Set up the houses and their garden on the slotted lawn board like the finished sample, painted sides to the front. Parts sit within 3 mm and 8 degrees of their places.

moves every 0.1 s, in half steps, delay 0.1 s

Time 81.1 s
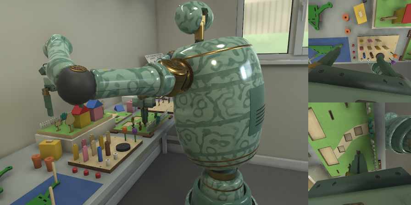C514 R486596525500600499592500460002e528521581 L422553443499600500562500579110e455520383

hold
R502502501
R500504500
R500506500
R501508498
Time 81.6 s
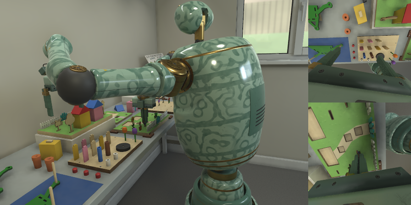C514 R486597525500600499592500460002e528522581 L422553443499600500562500579110e455520383

R501508498
R501508498
R500508500
R500508500
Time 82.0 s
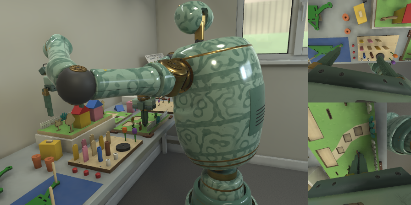C514 R487598525500600499592500460002e528523581 L422553443499600500562500579110e455520383

R500506500
hold
hold
R502502501500500500520
hold
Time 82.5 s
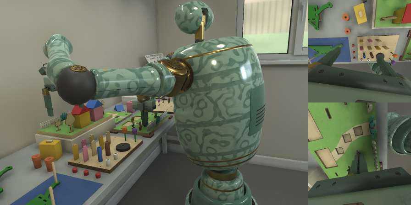C514 R486600525500600499592500460002e528524581 L422553443499600500562500579110e455520383

hold
hold
R501496498
R501486498
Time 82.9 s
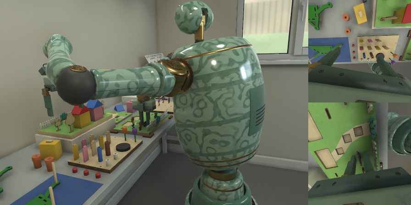C514 R487600525500600499592500460022e528524581 L422553443499600500562500579110e455520383

R500472500
R500452503
R504440508
R510448523
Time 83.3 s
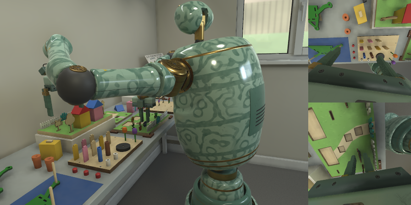C514 R486594525500600499592500460022e529520581 L422553443499600500562500579110e455520383

R516466542
R524484568
R531494588
R536498599
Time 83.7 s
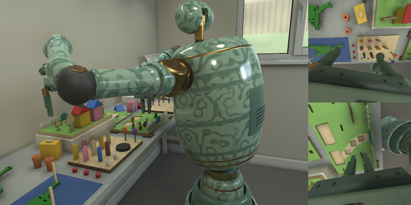C514 R489586534500600499592500460022e536515588 L422553443500600500562500579110e455520383

R536498602
R535498604
R535498604
R535498604
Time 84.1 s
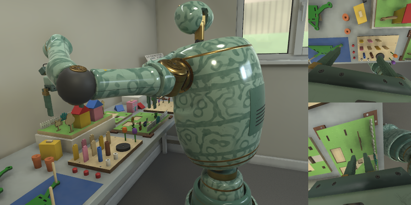C514 R497586556500600499592500461022e553517600 L422553443500600500562500579110e455520383

R536498602
R535498604
R535498604
R536498602
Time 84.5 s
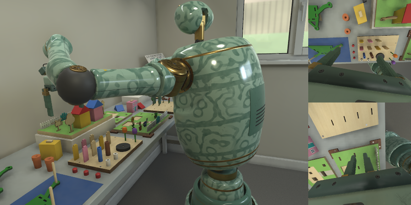C514 R504586578499600499592500460022e570519606 L422553443499600500562500579110e455520383

R536496602
R536496602
R535496604
R535498604
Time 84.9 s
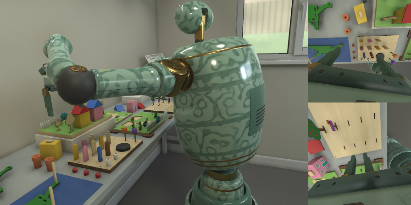C514 R511585601500600499592500460022e583521608 L422553443499600500562500579110e455520383

R535498604
R535498601
R535498601
R530502587
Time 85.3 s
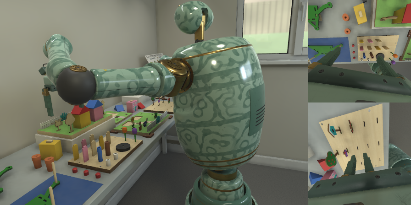C514 R519585623500600499592500460022e589524608 L422553443499600500562500579110e455520383

R525508571
R516524549e496506499
R508540529
R502544511
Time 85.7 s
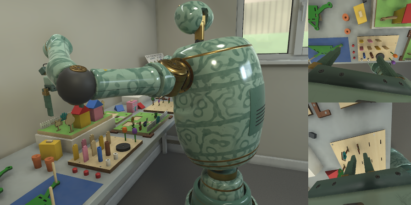C514 R524588639500600499592500460022e589525608 L422553443499600500562500579110e455520383

R500542503
R498532499
R500522497
R500510497
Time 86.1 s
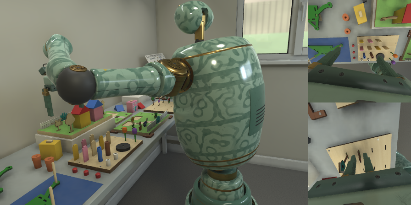C514 R524597640500600499592500460022e588529608 L422553443499600500562500579110e455520383

R500506500
hold
hold
hold
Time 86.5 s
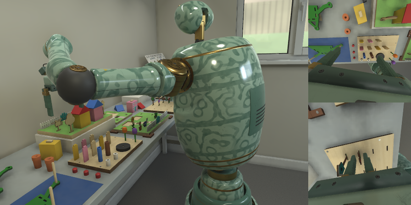C514 R524599640500600500592500460022e588530608 L422553443499600500562500579110e455520383

R501498498500500500478
hold
hold
hold
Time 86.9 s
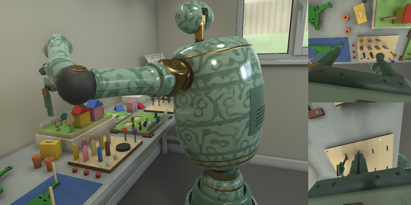C514 R524599640500600500592500460002e588530608 L422553443499600500562500579110e455520383

R500492500
R500480500
R501462498
R501444496
R495442486
